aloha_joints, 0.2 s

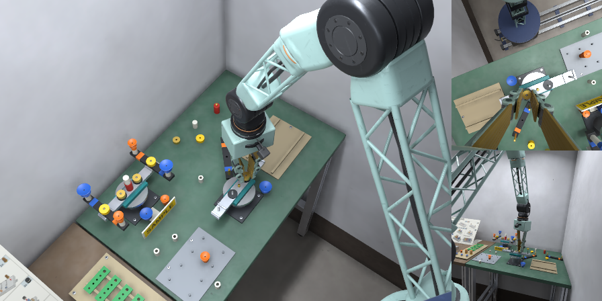R joints 14 30 123 0 26 15, 626 -151 128, 0 0 -100, 49 87 0, 23. Torso joints 151. Base. Camera 240 432 1312, 34 -43 -84, -80 -60 -1
[0.247, 0.526, 2.155, -0.003, 0.458, 0.267, 0.13, 0.151, 0.000, 0.000, 0.000]

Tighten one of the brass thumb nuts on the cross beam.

[0.247, 0.526, 2.155, -0.004, 0.459, 0.634, 0.07, 0.151, 0.000, 0.000, 0.000]
